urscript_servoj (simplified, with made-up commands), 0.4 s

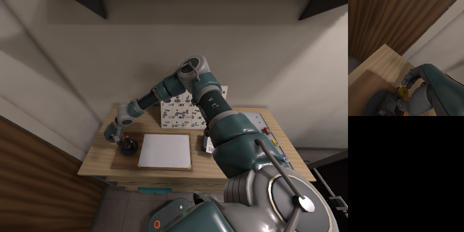R joints 94 20 -123 92 77 -23 22, 539 78 126, 0 -1 -100, 50 87 -1, 30, tips 15 24 124, 24 69 125, 7 69 125, -10 40 66, -21 40 59. Torso joints 780. Base. Head -29 50. Camera 122 -39 697, 56 -31 -77, -49 -87 0
servoj([1.6349, 0.3519, -2.1417, 1.6061, 1.3487, -0.4081, 0.3872])
rq_move(176)
set_thumb([0.015, 0.024, 0.124])
set_index([0.024, 0.069, 0.125])
set_middle([0.007, 0.069, 0.125])
set_ring([-0.010, 0.040, 0.066])
set_little([-0.021, 0.040, 0.059])
set_torso([0.780])
set_base([0.000, 0.000, 0.0000])
set_head([-0.5071, 0.8714])

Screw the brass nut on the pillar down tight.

servoj([1.4160, 0.3970, -1.8294, 1.4302, 1.8236, -0.6616, -0.5951])
rq_move(175)
set_thumb([0.014, 0.024, 0.124])
set_index([0.024, 0.068, 0.126])
set_little([-0.021, 0.039, 0.059])
set_torso([0.784])
set_head([-0.5058, 0.8721])
